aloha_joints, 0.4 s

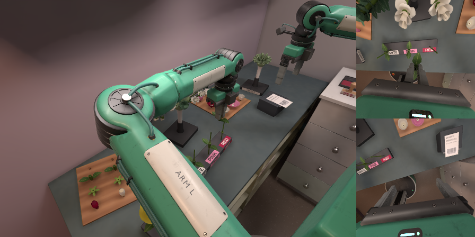R joints 147 65 -123 115 -62 99 -135, 450 -363 336, 0 0 -100, 0 -100 0, 110. L joints 111 7 -97 90 111 -86 80, 521 -87 239, -1 0 -100, -2 -100 0, 10. Torso joints 509. Base. Camera 177 345 687, 62 -43 -65, -59 -80 -3
[1.929, 0.118, -1.686, 1.570, 1.935, -1.505, 1.400, 0.09, 2.574, 1.142, -2.154, 2.007, -1.083, 1.734, -2.354, 1.00, 0.509, 0.000, 0.000, 0.000]

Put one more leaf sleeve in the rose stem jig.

[1.882, -0.056, -1.720, 1.347, 1.917, -1.476, 1.584, 0.08, 2.574, 1.141, -2.154, 2.008, -1.082, 1.734, -2.353, 1.00, 0.509, 0.000, 0.000, 0.000]
